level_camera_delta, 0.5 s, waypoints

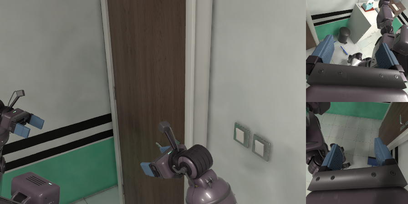R -11 645 878, -59 46 67, 69 -15 71, 71. L -466 697 1170, 90 35 -27, -19 -23 -95, 94. Camera 2084, -1 46 89, 100 3 0

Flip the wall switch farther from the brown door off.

R556528555508540503442 L500500500
